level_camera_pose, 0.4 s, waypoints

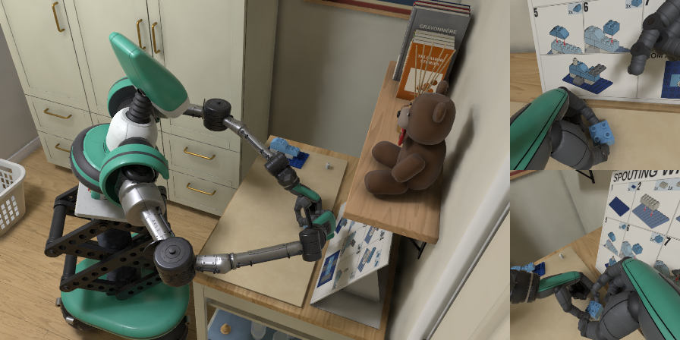R 206 921 881, -32 58 75, 92 -1 40, 29, tips 15 16 124, 15 77 125, 6 44 74, -10 40 66, -22 39 59. L 224 1027 951, 5 89 -46, -99 -1 -12, 17, tips 15 -23 124, 15 -67 125, 6 -43 75, -10 -40 66, -21 -39 60. Base. Camera 1057, 3 65 76, 100 -5 0
R551730470468558575592499540029t500500500i500500500m500500500r500500500l500500500 L556757488505589454401499488017t500500500i500500500m500500500r500500500l500500500 B500500500

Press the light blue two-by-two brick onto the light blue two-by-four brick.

L556756488505589454401499488000t505458482i507539480m500500497r500500497l500500497
